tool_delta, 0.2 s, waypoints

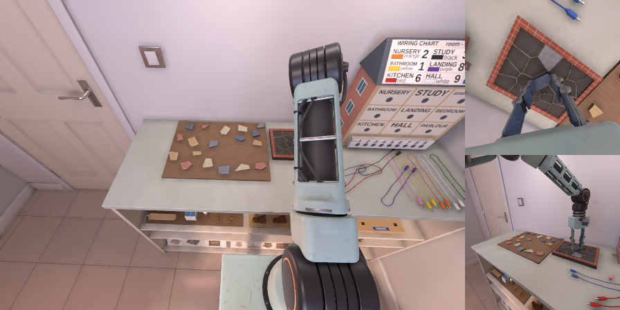R 310 652 618, 1 100 -1, -68 0 -73, 43. Base. Camera 707, 0 78 62, 100 0 0

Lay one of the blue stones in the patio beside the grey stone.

R500500507499499500495 B500500500
